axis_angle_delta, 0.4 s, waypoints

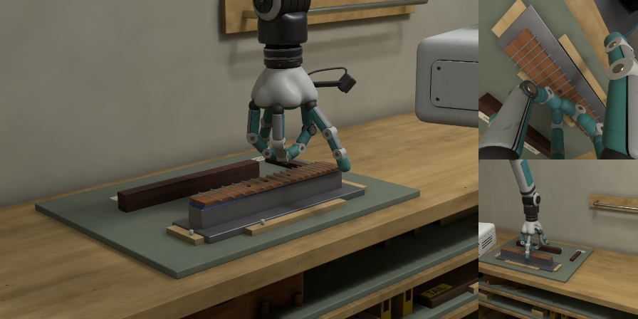R 518 -136 89, -2 -1 -100, 29 96 -1, 0, tips 0 -7 133, 96 -31 141, 6 6 135, -7 6 134, -99 -33 140. Base. Camera -119 904 415, 55 -79 -26, -82 -57 -2

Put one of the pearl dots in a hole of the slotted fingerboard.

position: -0.4 0.0 -1.1; rotation: 0.12 -0.51 0.85 1.9; gripper: 0.1; thumb: 0.0 0.4 -0.3; index: 0.1 0.0 0.0; middle: -0.4 -0.4 -0.4; ring: 0.4 -0.3 -0.3; little: -0.4 -0.1 -0.3
base: 0.0 0.0 0.0
